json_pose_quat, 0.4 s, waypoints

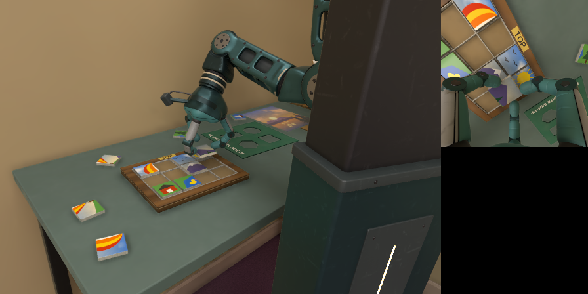R 269 156 53, 19 7 -98, 71 -70 9, 41, tips 0 -34 139, 16 9 132, -29 17 138. Base. Camera -409 350 376, 85 -31 -42, -33 -94 4
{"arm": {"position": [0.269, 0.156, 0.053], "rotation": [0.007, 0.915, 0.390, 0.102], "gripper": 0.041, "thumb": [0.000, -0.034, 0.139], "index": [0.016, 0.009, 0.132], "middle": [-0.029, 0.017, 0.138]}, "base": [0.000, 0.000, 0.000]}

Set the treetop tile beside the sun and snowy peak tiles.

{"arm": {"position": [0.265, 0.138, 0.043], "rotation": [0.009, 0.907, 0.410, 0.100], "gripper": 0.026, "thumb": [0.000, -0.023, 0.133], "index": [0.016, 0.010, 0.131], "middle": [-0.016, 0.009, 0.131]}}
